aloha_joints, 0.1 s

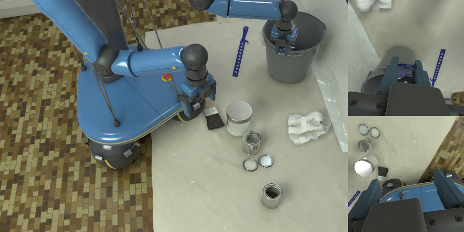R joints -34 18 93 0 -111 34, 459 41 521, 0 0 -100, 0 -100 0, 94. L joints 46 13 71 -5 -83 -106, 369 547 365, -5 9 -100, -87 -49 0, 27. Torso joints 335. Camera 1142 -444 1576, -53 29 -80, 60 79 -11
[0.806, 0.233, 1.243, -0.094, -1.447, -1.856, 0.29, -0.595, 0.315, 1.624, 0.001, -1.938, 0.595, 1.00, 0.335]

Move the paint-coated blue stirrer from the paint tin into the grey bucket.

[0.948, 0.308, 1.071, 0.010, -1.364, -2.001, 0.00, -0.595, 0.316, 1.622, 0.000, -1.938, 0.596, 1.00, 0.335]
